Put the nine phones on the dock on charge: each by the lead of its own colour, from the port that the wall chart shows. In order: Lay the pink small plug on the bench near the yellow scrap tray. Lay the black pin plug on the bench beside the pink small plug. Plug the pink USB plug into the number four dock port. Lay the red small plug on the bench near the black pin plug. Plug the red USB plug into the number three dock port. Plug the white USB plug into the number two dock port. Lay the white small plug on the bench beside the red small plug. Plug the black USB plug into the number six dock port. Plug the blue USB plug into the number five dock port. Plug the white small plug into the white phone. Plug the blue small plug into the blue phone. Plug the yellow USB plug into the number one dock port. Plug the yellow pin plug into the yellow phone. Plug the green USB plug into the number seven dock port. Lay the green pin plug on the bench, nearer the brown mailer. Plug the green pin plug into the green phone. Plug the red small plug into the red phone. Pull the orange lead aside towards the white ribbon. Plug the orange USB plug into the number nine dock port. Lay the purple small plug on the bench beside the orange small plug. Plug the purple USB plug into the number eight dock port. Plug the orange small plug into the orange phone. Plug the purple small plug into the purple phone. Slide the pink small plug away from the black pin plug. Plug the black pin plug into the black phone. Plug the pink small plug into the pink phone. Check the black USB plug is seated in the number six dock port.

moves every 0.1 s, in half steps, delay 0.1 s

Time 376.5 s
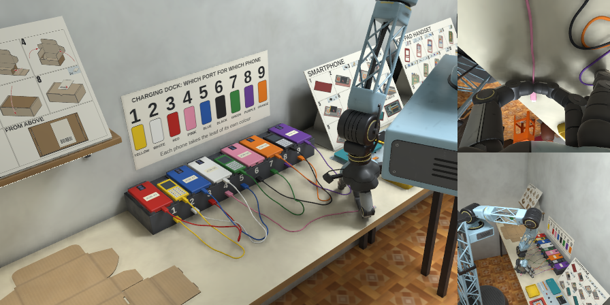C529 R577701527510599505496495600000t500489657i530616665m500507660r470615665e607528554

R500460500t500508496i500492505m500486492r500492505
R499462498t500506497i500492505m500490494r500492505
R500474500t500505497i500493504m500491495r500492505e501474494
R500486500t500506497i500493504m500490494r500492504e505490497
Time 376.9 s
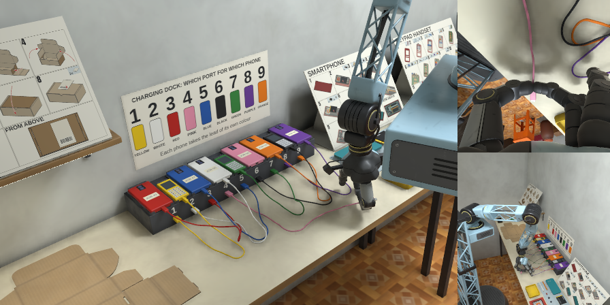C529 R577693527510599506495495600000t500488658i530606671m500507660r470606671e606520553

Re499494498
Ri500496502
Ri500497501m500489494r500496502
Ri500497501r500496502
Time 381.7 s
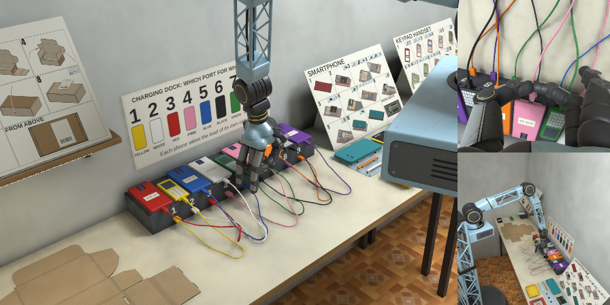C529 R513683564512599509429515431000t500488659i530595676m500507661r470596676e516508515

R496504508500500497500t500507496m500489493
R492506506
R492506506
R494504509
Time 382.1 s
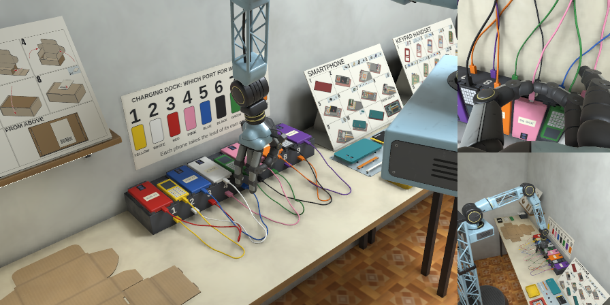C529 R512684566513599509429516431000t500488659i530594676m500507661r470594676e515509515

R491500511t500509494i500501500m500487491r500501500
R488496511t500510494m500484490
Rt500511493m500482488
R488496511t500513491m500480486
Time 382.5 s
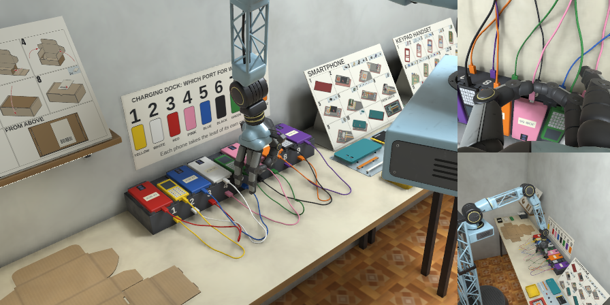C529 R512684566514599509429516432000t500488659i530595676m500507661r470595676e514511515

Rt500514491m500478485
Rt500515490m500477484
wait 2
R493498505
R497500500
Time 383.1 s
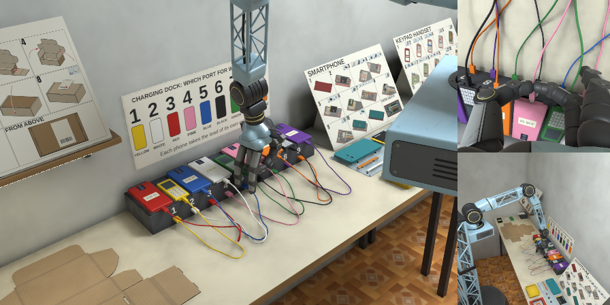C529 R512684566514599509429516432000t500489659i530595676m500507662r470595676e514511515

R500500497500500497500
R500502497
Rt500512492i500498500m500481487r500498501
R503502500t500508495i500497501m500487492r500497501
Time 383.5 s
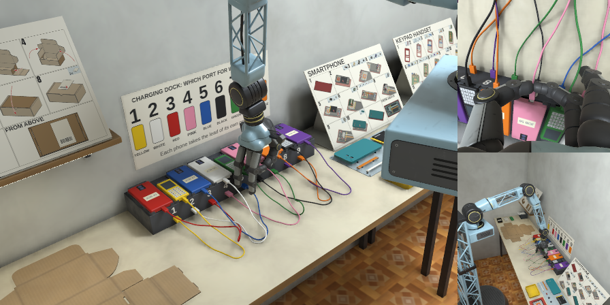C529 R512684566515598509429517432000t500489659i530595676m500507661r470595676e513511514

R501502502i500499501m500488492r500498501
Rr500500499
Ri500501500r500501500
hold
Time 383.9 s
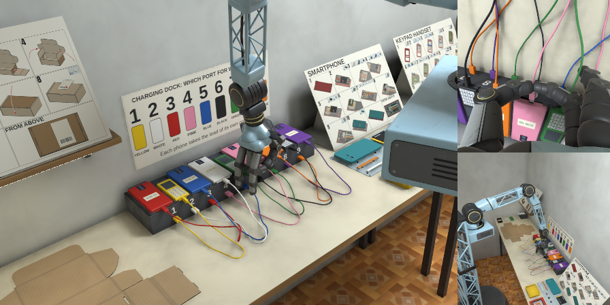C529 R512685566515598509429517432000t500489659i530594677m500507662r470593677e513511514

hold
R501498502
hold
R501498502
hold
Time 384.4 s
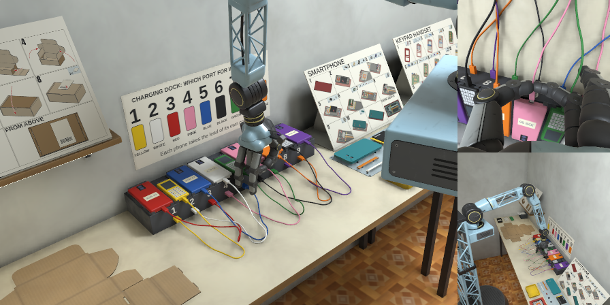C529 R512685566515598509429517432000t500489659i530594677m500507662r470594677e513511514

R498500501
hold
hold
hold
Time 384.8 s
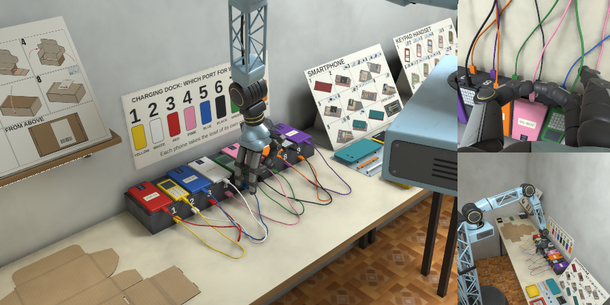C529 R512685566515598509429517432000t500489659i530594677m500507662r470594677e513511514

hold
R498498501
hold
R498498504i500501499m500487492r500501499
Rt500510494m500485490
R496498505t500511492m500483488
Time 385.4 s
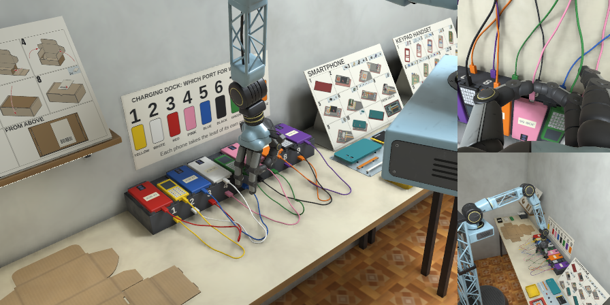C529 R512684566515598509429517432000t500489659i530594677m500507662r470594677e513511514

R493498505t500513492m500481487
R492498506500500503500t500514491m500479485
R489498508t500515490m500477483
R488496511
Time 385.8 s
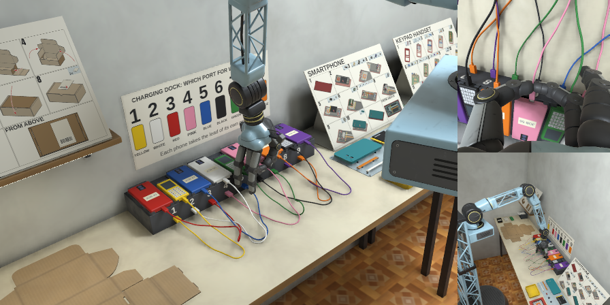C529 R512684566514599509429517432000t500489659i530595676m500507662r470595676e514511514

R487496509502498499500
R487496509
hold
hold
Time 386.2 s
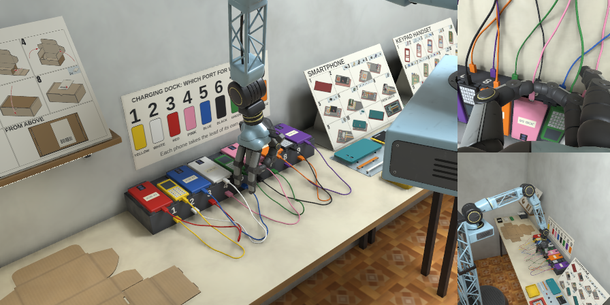C529 R511684567515598509429517431000t500489659i530595676m500507662r470595676e513511514

R488496511500498503500
R486496512498498504500
R486498512501498502500
R485498513504498499500
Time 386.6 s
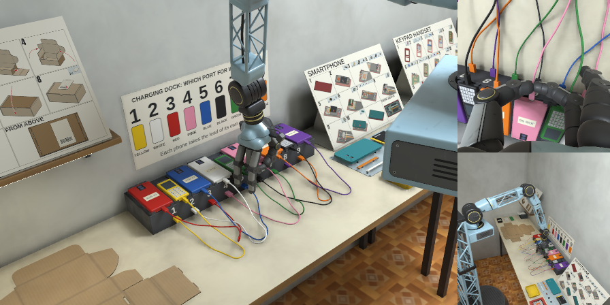C529 R511684567514599508430516431000t500489659i530595676m500507662r470595676e515511515

R485498510503498500500
R487496509498500504500
hold
hold
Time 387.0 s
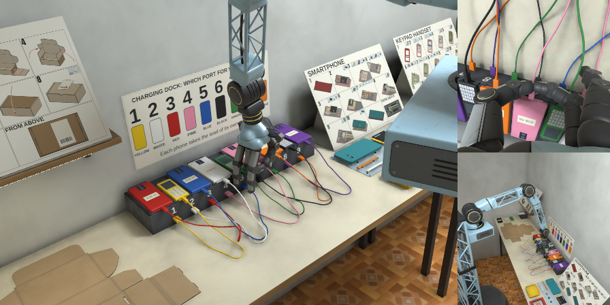C529 R511684567514599508430516431000t500489659i530595676m500507662r470595676e514511515

R487498509
hold
hold
R490498510493496510500e536496533
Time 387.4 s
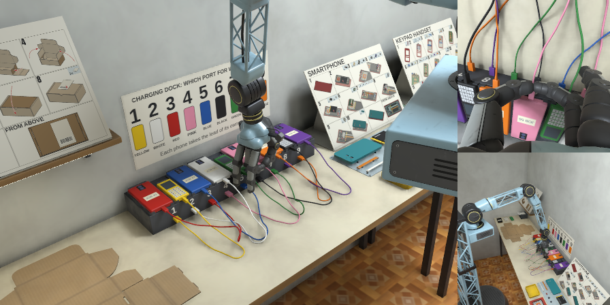C529 R511684567514599508430515431000t500489659i530595676m500507662r470595676e515511516

R491498509482492520500e576490566
R494500512477492523500e600496581
R494500512474496526500e607506581
R494500512473500527500e609518577
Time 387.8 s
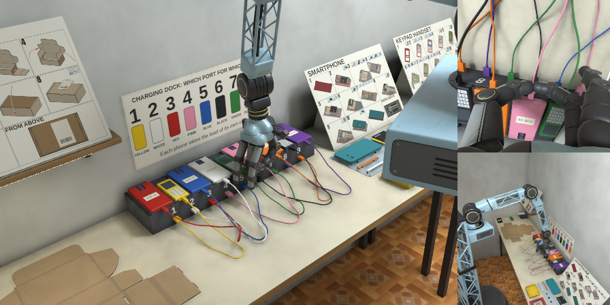C529 R510684567503600498431501427000t500489659i530595676m500507662r470595676e528509526

R492502513474508529500e610524572
R492504513475518527500e608530566
R490502514482520520500e585526547
R489498513491516511500e550514526
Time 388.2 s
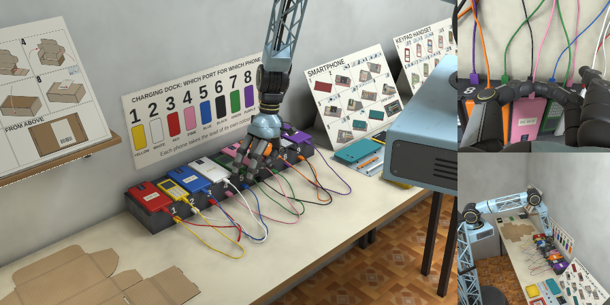C529 R510684567484597481429475434000t500489659i530595676m500507662r470595676e549513540

R489498513496510505500e523506511
R489498513500506503500e509506506
R490498514501502502500e504502502
hold
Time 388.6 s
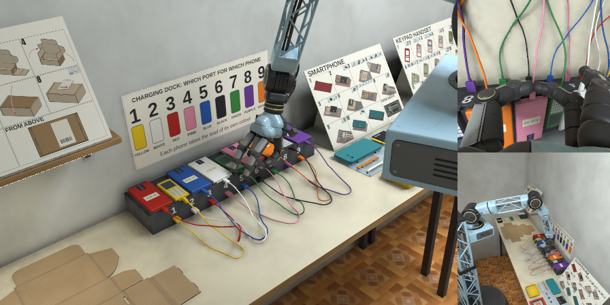C529 R510684567478595478425469442000t500489659i530595676m500507662r470595676e556514543

hold
R491498511
R496498505
R502500496
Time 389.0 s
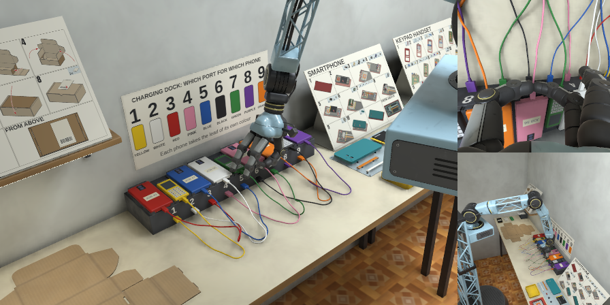C529 R510684567478595478425469442000t500489659i530595676m500507662r470595676e556514543

hold
R502500496t500513491i500499500m500478485r500499501
Rt500510493i500498501m500483489r500498501
R500500497t500508495i500498501m500487492
